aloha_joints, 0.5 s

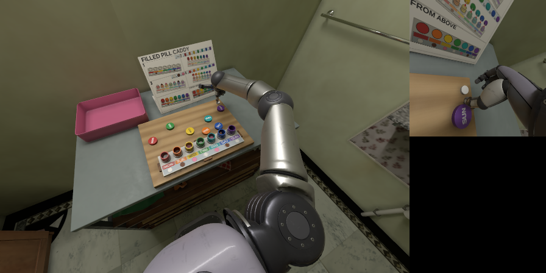R joints 99 44 59 57 73 54 -111, 652 -384 72, 0 0 -100, 72 -70 1, 25, tips 12 13 105, 13 65 106, 5 37 62, -8 34 55. Torso joints 769. Base. Head -26 55. Camera 117 -34 591, 51 -25 -82, -44 -90 0
[1.732, 0.772, 1.032, 0.993, 1.280, 0.951, -1.943, 0.31, 0.012, 0.013, 0.105, 0.013, 0.065, 0.106, 0.005, 0.037, 0.062, -0.008, 0.034, 0.055, 0.769, 0.000, 0.000, 0.000, -0.455, 0.960]

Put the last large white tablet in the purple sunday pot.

[1.668, 0.717, 1.035, 0.884, 1.299, 0.909, -1.951, 0.31, 0.012, 0.013, 0.105, 0.013, 0.064, 0.106, 0.005, 0.037, 0.062, -0.008, 0.034, 0.055, 0.769, 0.000, 0.000, 0.000, -0.455, 0.959]
